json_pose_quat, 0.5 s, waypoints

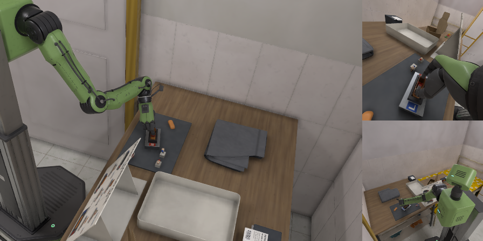R 337 -512 83, 14 -23 -96, -85 -53 0, 22, tips 15 21 125, 15 72 126, 6 44 70, -10 41 62. Camera -732 -1205 1312, 66 34 -67, 54 -83 11
{"arm": {"position": [0.337, -0.512, 0.083], "rotation": [0.069, 0.867, -0.478, 0.121], "gripper": 0.022, "thumb": [0.015, 0.021, 0.125], "index": [0.015, 0.072, 0.126], "middle": [0.006, 0.044, 0.070], "ring": [-0.010, 0.041, 0.062]}}

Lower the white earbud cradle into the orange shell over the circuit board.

{"arm": {"position": [0.336, -0.511, 0.085], "rotation": [0.069, 0.869, -0.476, 0.117], "middle": [0.006, 0.044, 0.074], "ring": [-0.010, 0.041, 0.066]}}
